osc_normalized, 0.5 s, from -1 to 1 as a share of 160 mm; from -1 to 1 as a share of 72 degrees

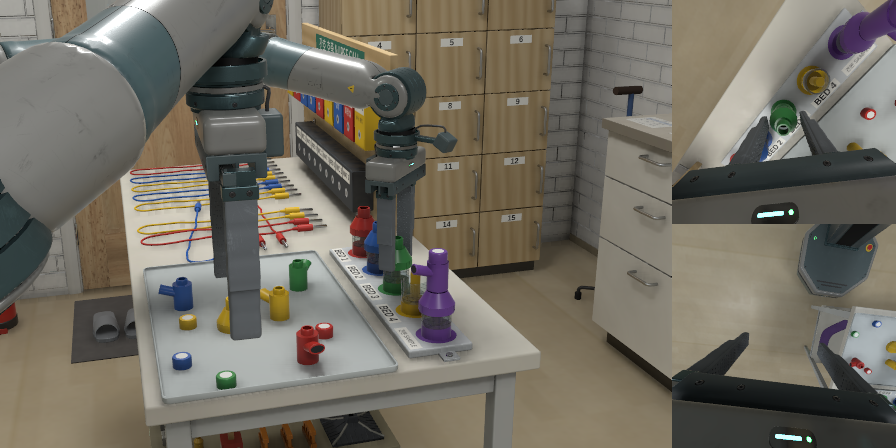R 445 -349 251, 0 0 -100, 0 100 0, 128. L 751 169 69, 0 0 -100, -65 -76 0, 59. Base. Camera 379 -1045 540, 21 93 -31, 97 -23 -1

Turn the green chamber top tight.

[0.000, 0.000, 0.000, 0.000, 0.000, 0.000, -1.00, -0.002, 0.002, 0.001, 0.003, 0.006, 0.661, 0.08, 0.000, 0.000, 0.000]
